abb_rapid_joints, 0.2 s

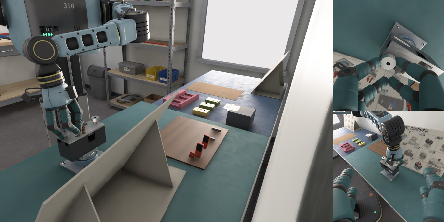R joints -32 50 59 127 -53 90 -137, 325 -302 352, 30 83 -48, 93 -37 -6, 112, tips 19 -66 131, 19 66 131, -19 66 131, -19 -66 131. L joints 84 -5 -97 75 -103 89 -134, 449 -74 141, 13 15 -98, -82 57 -2, 19, tips 19 17 131, 19 -18 131, -19 -7 128, -19 7 128. Torso joints 797. Base. Camera 1032 -160 460, -74 52 -42, 56 83 4
T_ROB_R: MoveAbsJ [-32.0,50.3,59.5,127.1,-53.2,89.9,-136.7], vmax, fine, tool0;
T_ROB_R: g_MoveTo 111.7;
T_ROB_R: Set_thumb [18.6,-65.8,131.2];
T_ROB_R: Set_index [18.6,65.7,131.2];
T_ROB_R: Set_middle [-18.6,65.7,131.2];
T_ROB_R: Set_ring [-18.6,-65.7,131.2];
T_ROB_L: MoveAbsJ [84.1,-4.7,-97.5,74.9,-103.2,89.1,-133.7], vmax, fine, tool0;
T_ROB_L: g_MoveTo 19.3;
T_ROB_L: Set_thumb [19.2,17.3,130.9];
T_ROB_L: Set_index [18.6,-18.2,131.3];
T_ROB_L: Set_middle [-18.6,-7.4,127.5];
T_ROB_L: Set_ring [-18.6,6.7,127.6];
Set_torso [797.0];
Set_base [0.0,0.0,0.0];

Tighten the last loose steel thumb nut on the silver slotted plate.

T_ROB_L: MoveAbsJ [85.5,-2.1,-99.0,79.5,-104.4,83.4,-158.2], vmax, fine, tool0;
T_ROB_L: g_MoveTo 4.3;
T_ROB_L: Set_thumb [19.0,7.5,127.5];
T_ROB_L: Set_index [18.6,-3.2,125.7];
T_ROB_L: Set_middle [-18.6,-5.2,126.2];
T_ROB_L: Set_ring [-18.6,5.1,127.0];
Set_base [0.0,-0.1,0.0];
